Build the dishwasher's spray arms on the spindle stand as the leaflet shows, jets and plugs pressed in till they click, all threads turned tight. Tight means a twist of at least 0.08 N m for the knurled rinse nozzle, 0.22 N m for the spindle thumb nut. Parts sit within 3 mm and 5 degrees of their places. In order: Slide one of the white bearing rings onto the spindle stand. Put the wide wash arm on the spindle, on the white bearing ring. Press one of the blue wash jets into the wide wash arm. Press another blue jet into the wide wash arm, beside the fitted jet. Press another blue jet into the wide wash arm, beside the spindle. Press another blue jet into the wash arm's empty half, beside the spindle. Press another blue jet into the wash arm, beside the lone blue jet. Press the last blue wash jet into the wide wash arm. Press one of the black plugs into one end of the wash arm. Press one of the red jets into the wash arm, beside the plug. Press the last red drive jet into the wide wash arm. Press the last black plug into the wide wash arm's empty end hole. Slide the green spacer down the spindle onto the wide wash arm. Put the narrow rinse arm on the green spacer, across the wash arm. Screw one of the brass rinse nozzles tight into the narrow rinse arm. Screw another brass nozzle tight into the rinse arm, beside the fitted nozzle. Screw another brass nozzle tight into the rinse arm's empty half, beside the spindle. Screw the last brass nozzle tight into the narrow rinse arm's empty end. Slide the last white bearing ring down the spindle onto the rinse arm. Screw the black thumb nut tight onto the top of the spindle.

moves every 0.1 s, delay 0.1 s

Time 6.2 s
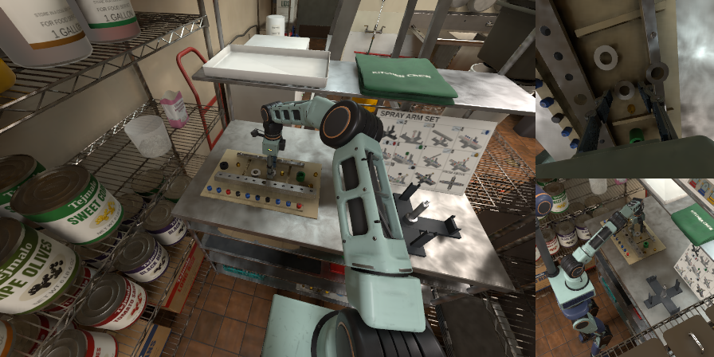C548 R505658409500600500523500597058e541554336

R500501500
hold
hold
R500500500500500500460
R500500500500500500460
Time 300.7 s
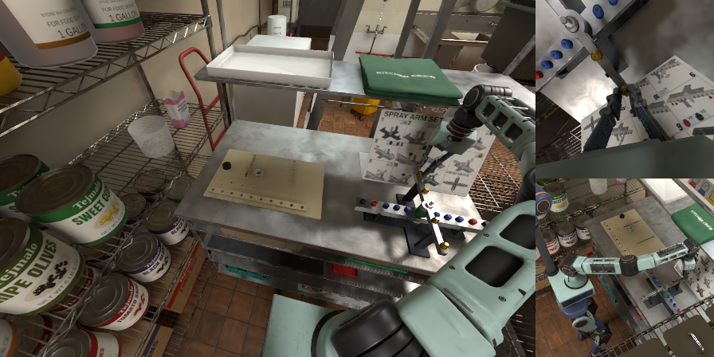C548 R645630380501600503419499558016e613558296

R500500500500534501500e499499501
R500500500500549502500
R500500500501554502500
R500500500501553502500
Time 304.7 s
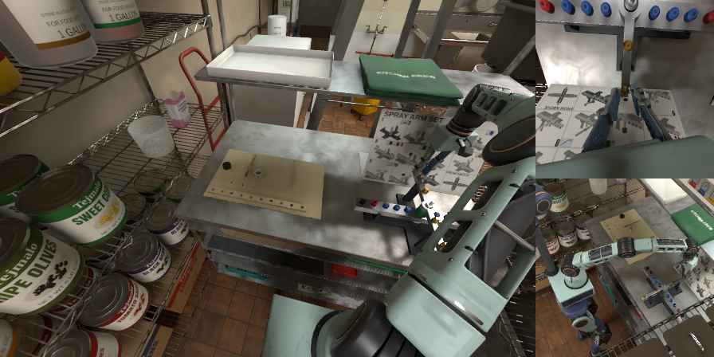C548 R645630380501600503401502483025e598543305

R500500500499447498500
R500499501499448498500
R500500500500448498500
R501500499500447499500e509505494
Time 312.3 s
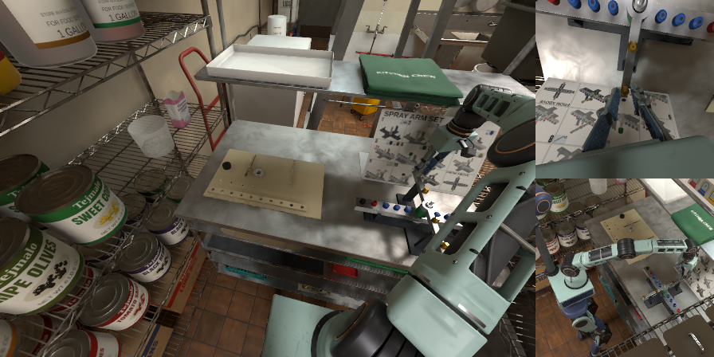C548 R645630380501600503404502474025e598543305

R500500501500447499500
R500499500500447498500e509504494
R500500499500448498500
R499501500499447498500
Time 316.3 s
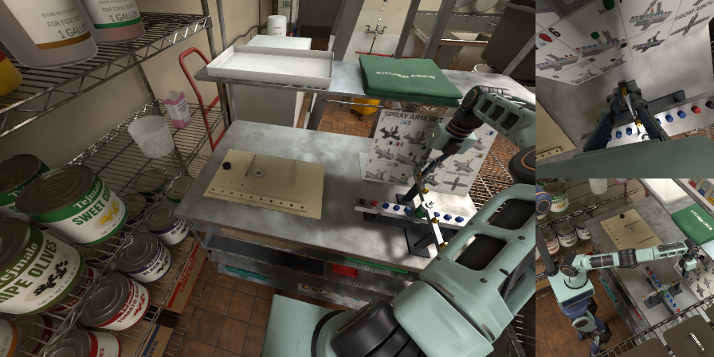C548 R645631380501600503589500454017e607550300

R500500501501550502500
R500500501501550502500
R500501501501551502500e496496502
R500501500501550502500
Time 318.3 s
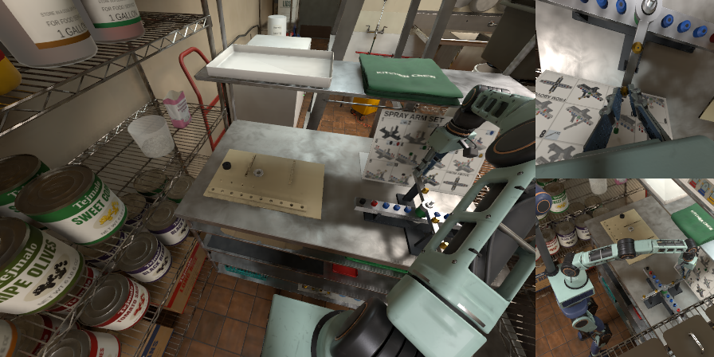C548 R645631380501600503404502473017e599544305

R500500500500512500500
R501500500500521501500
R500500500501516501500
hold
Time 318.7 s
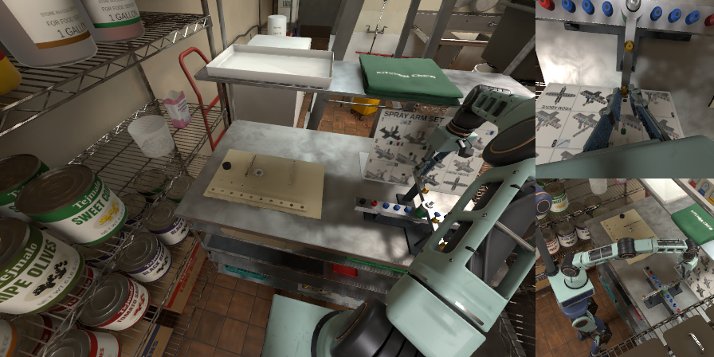C548 R645631380500600503400501492017e598544305

hold
R500500500499500500510
hold
hold
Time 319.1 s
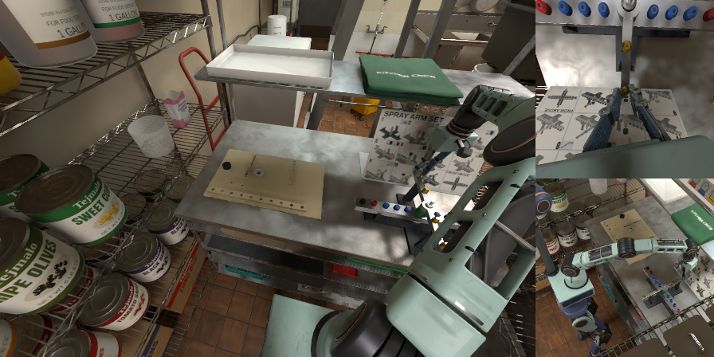C548 R645631380501600503400501494023e598543305

R500500500
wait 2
R500500500500480499500e506501495
R500500500500460498500
R500500499500454498500
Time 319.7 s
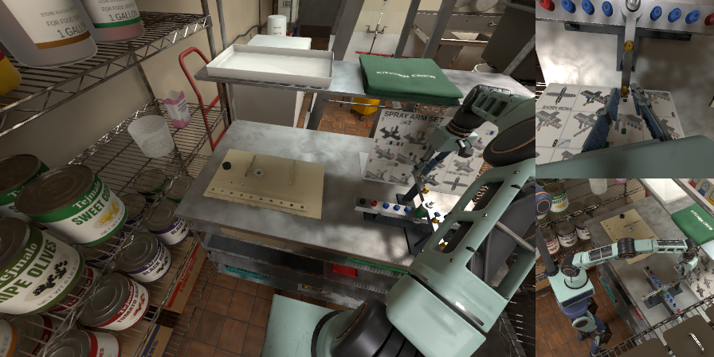C548 R645631380501600503402501482027e599544305

R500500500500453498500
R500500501499454499500
R501500500499453499500
R500500500500453498500e509505494
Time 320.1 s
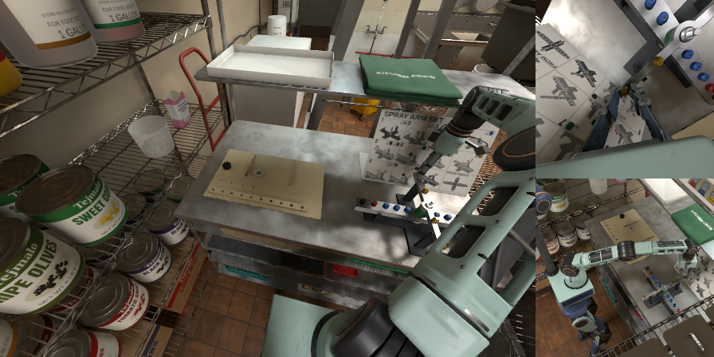C548 R645631381501600503437503422027e601545303

R499500499500452498500
R501500499500453498500
R500500501499453498500
R500500500499453498500
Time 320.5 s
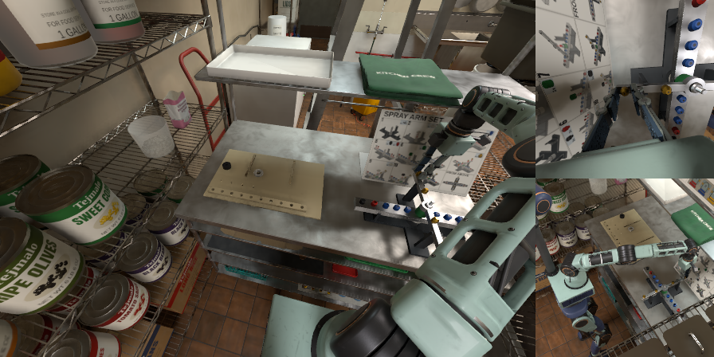C548 R645631380501600504504504400027e604547301

R500500501499453499500
R500500500499454499500e506508497
R500500500500456499500
R500500499500473499500
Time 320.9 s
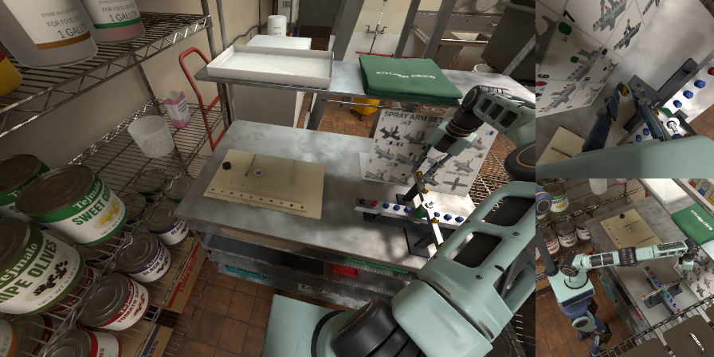C548 R645631381501600503569502428027e606549300

hold
hold
hold
R500500500500500500473
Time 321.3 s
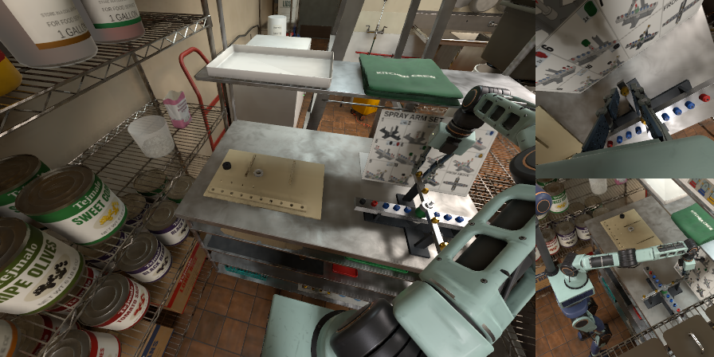C548 R645631380501600503584501446027e607550299

hold
hold
hold
hold
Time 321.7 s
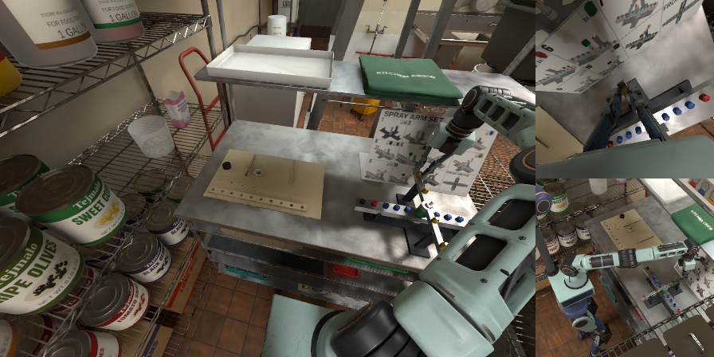C548 R645631380501600503584501446017e607550299

hold
R500500500500504500500
R500500500500521501500
R500500500500540501500
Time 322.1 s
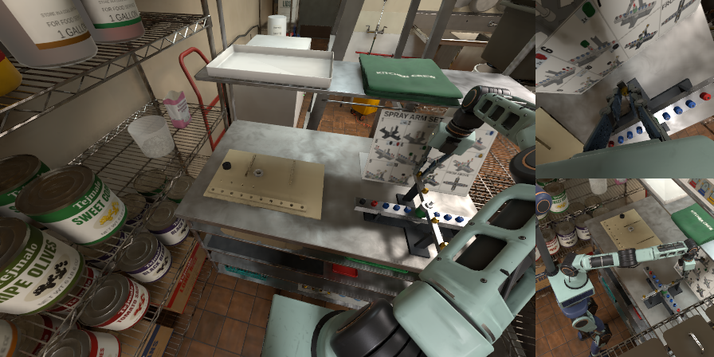C548 R645631380501600503581501441017e607550299

R501500500501548502500
R500500500501549502500e497496501
R500500500500550502500
R500500500500550502500
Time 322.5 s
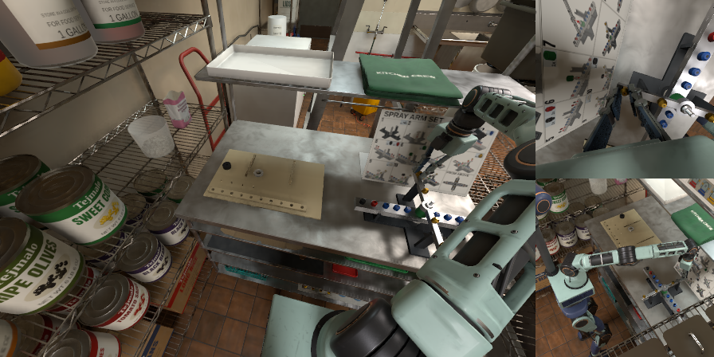C548 R645631380501600503522503403017e605548301

R500500500501550502500
R500500500501549501500e496495502
R500500500500550501500
R500500500501547502500
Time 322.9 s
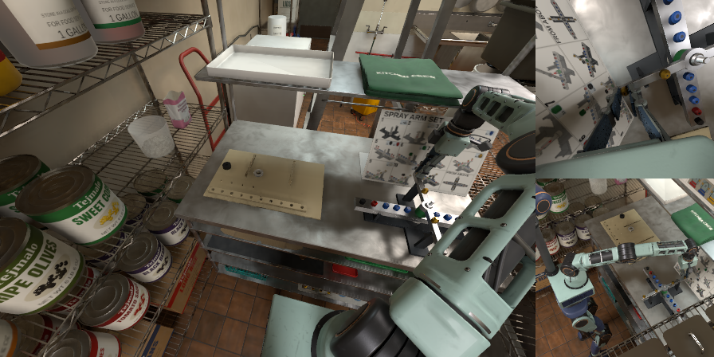C548 R645631380501600503449503414017e602546302

R500500500501529501500
hold
hold
R500500500500500500500
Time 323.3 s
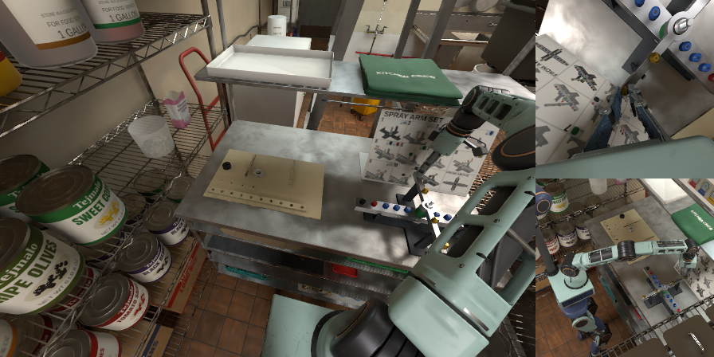C548 R645631380501600503423503437016e601545303

R500500500500502500500
R500500500500511500500
R501500500500520501500
R501500500500515501500
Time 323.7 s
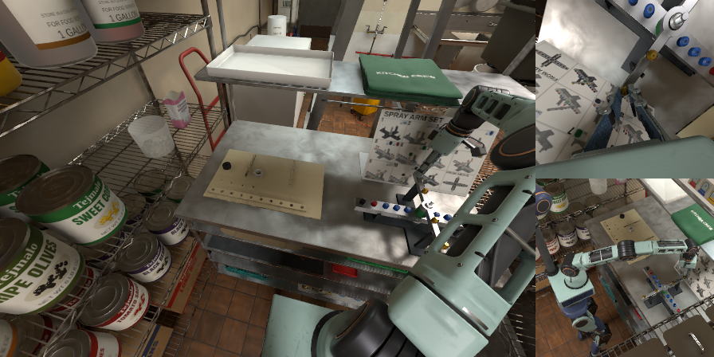C548 R645631380501600503416502446016e600545304

R500500500500506500500
hold
hold
R500500500500501500510
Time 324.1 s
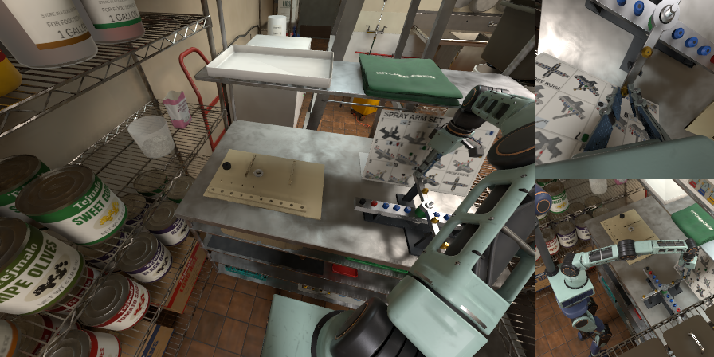C548 R645631380501600503411502453016e600545304

hold
hold
hold
hold
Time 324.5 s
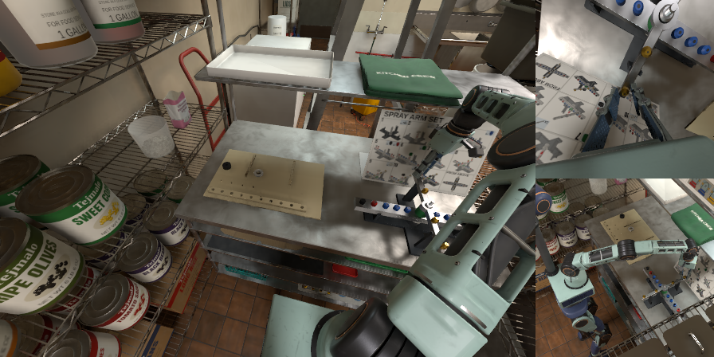C548 R645631380501600503411502454026e600545304

hold
R500500500500477499500
R500500500500453498500e508504494
R500500500500446498500
R501500500500449498500
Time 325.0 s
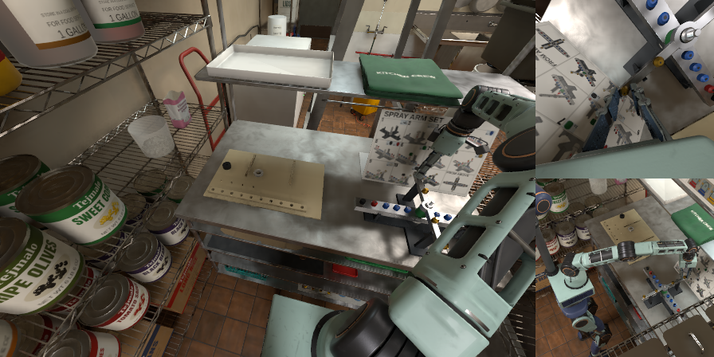C548 R645631380501600503440503420026e601545303

R500500500500469499500
R500500500500490500500
R500500500
hold
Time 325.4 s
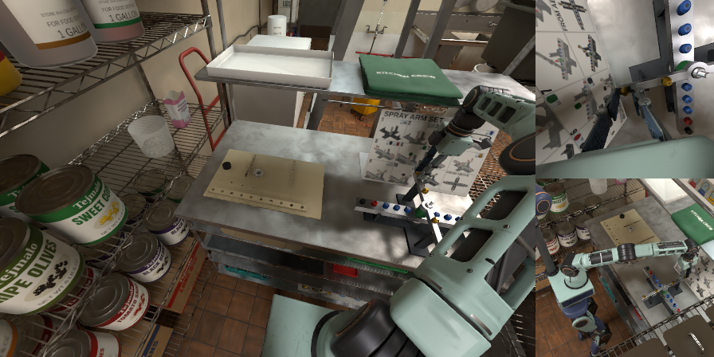C548 R645631380501600504474504403026e603546302

R499498500500499500531
R492490501499496500500
R482483503499493500500
R467488506500486499500
R454498508500480499500e491482495
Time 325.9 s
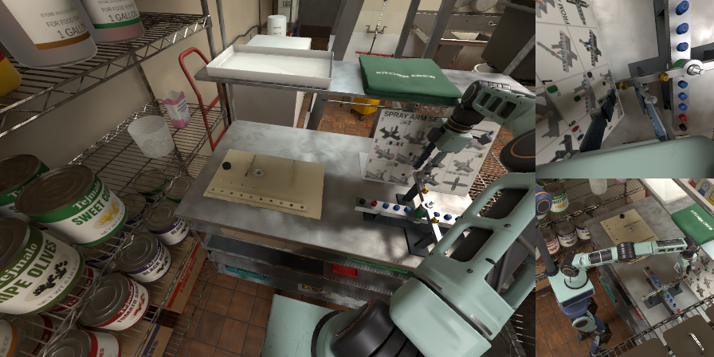C548 R641627381501600503480503402049e601543302

R449505509499478499500e491487498
R449508510499477500500
R449507510499477500500
R449507509499478500500
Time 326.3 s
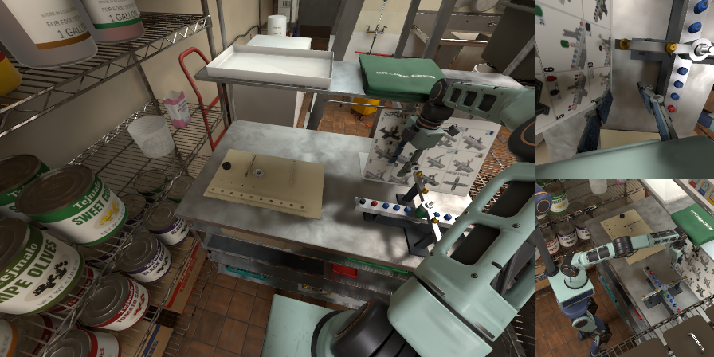C548 R620628385501600503513503401057e596537301

R448507509500478500500e490495506
R448508509500478500500e492499508
R450508509499478500500
R449508509499477500500
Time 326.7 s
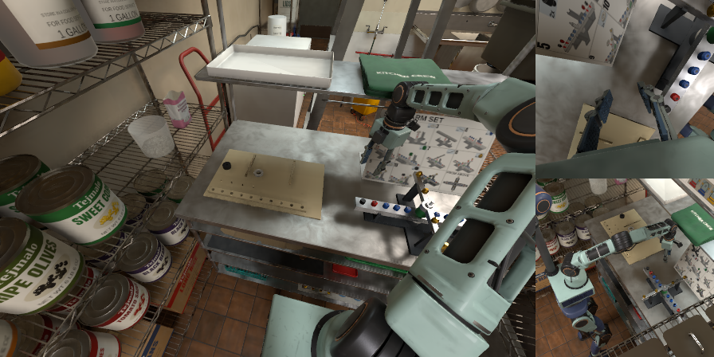C548 R597631389501600503545502411057e591534304

R448508509500477500500
R449508509500478500500
R448508509499478501500e488508516
R449508509499477501500e488510517
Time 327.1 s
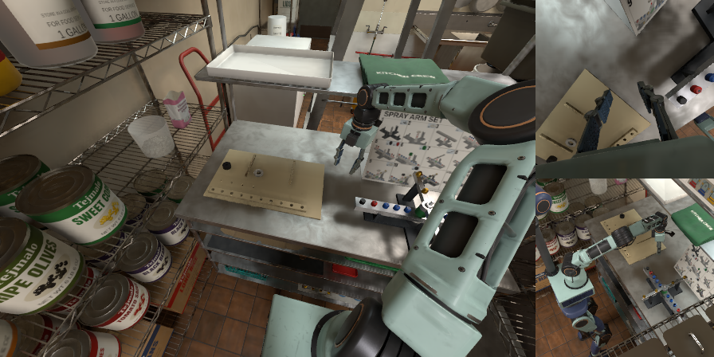C548 R575635393501600502573500432057e585535310

R450507509500477500500e485509518
R449507509500478500500e483510518
R449507509500478500500e481512519
R449508510500478500500e479513520
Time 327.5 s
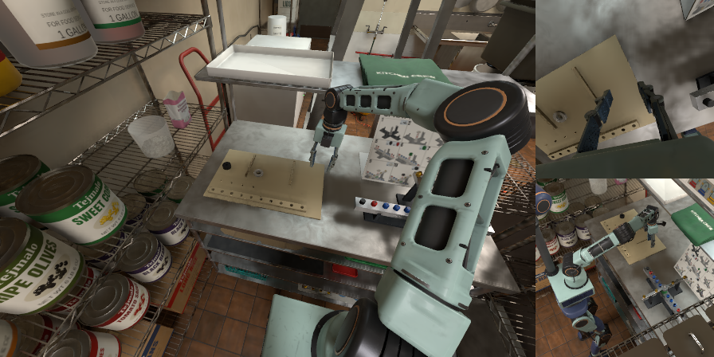C548 R552638397501600501592500461057e578539318

R449508509500478500500e477514520
R449508509500477500500e475515519
R448508509500477500500e473516519
R448507510500478500500e471517518
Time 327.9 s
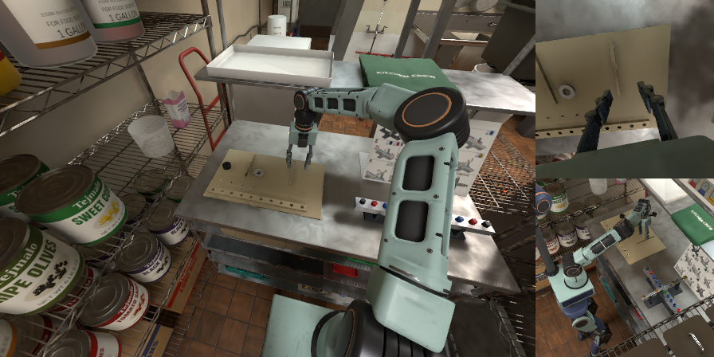C548 R529641402501600500600499495057e568545327

R450508509500478500500
R450508509500478501500
R450507509500478501500
R453507508500480500500
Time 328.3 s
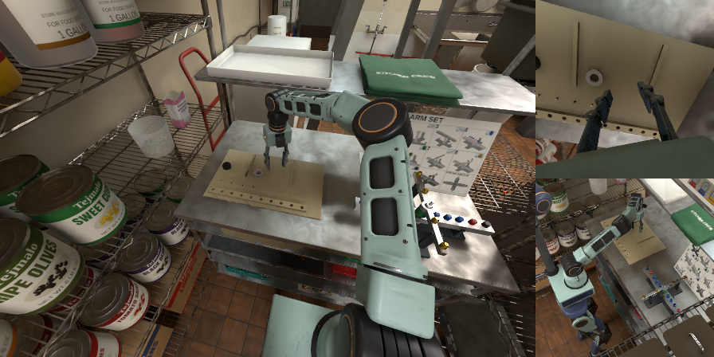C548 R507645406500600500596500529057e553554335

R465505506501485500500
R478503504501490500500
R490501502
hold
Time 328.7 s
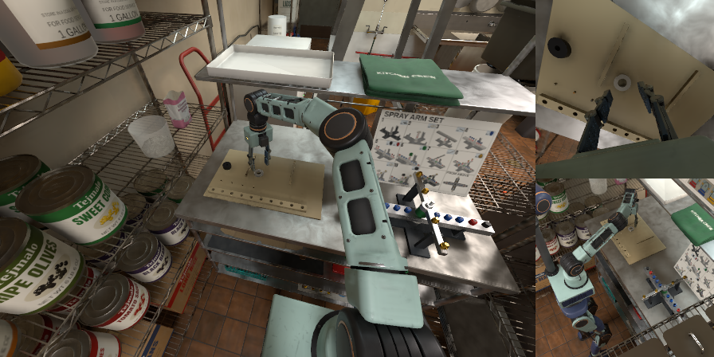C548 R491647408501600499586500551057e540560338

R500500501500500501500
hold
hold
hold
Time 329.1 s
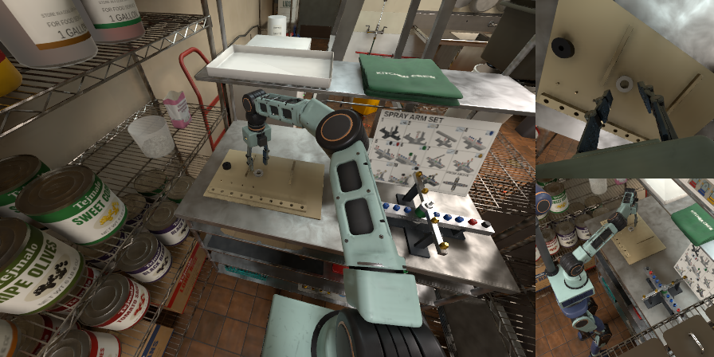C548 R490647409500600499586500552057e540561338

R500508500e501506502
R500516501e502510502
R500521501e501512503
R500521501
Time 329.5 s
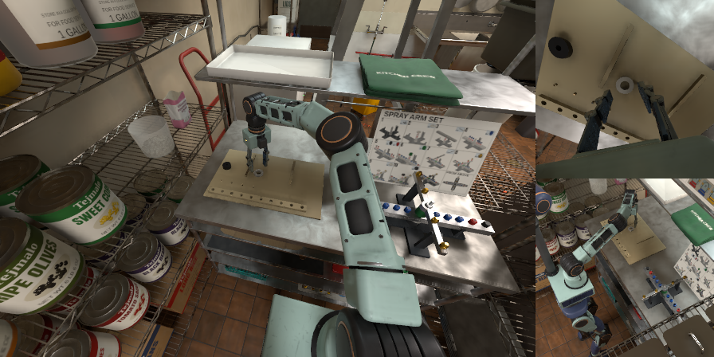C548 R490651409500600499586501552057e540563339

R500518500
R500512500
hold
R500501500
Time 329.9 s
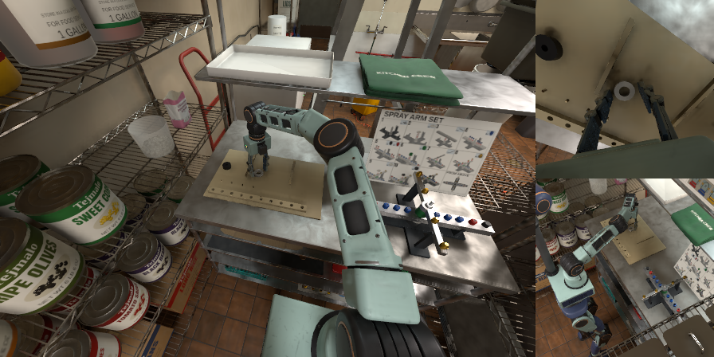C548 R490658409500600499586500552057e540567340

hold
hold
R500500500501500500460
R500500500501500500460
R500500500500500500460
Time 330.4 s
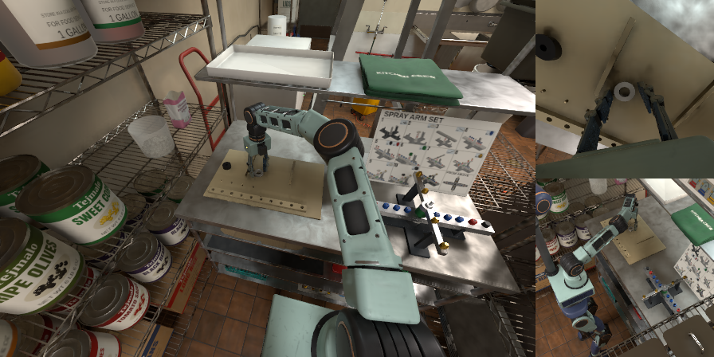C548 R490659409500600500586500552056e540567340

R500500500499500500460
R500500500500499500490
R500500500500499500490
R500500500500500500490
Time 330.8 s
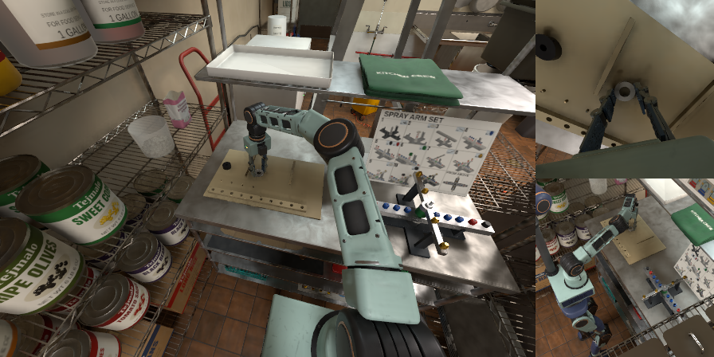C548 R490659409500600500585500552041e540567340

hold
hold
hold
hold
R504488498
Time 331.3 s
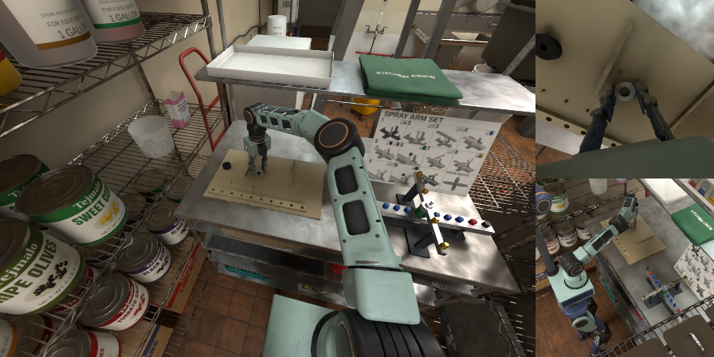C548 R490659409500600500585500552041e540567340

R511476495500498500500
R526473489500496500500
R538479483499494500500e540475488
R546485480499493500500e546478485
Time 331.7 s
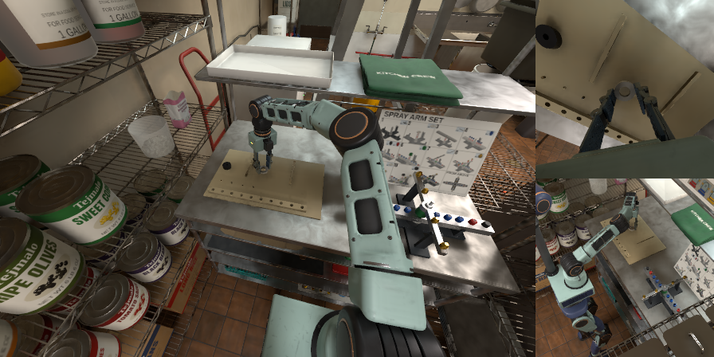C548 R498650406500600501583499556041e547559338

R548489479499492500500e544480483
R548491480499492500500e540481481
R547491480499493500500e538483479
R547491479499493499500e536486477
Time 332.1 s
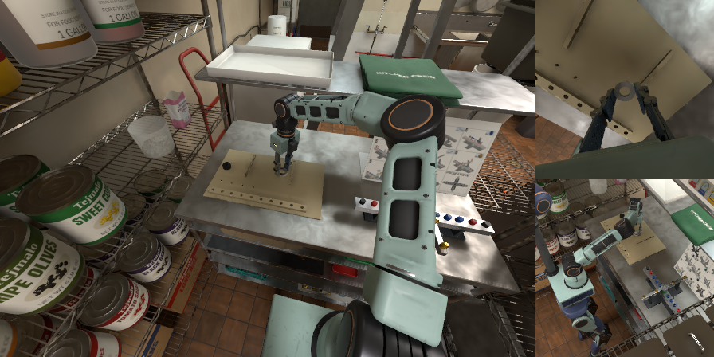C548 R516645398500600501577499564041e566549330

R548490479499492499500
R548490480499492500500
R548491480499493500500
R546492480499493500500e529491473
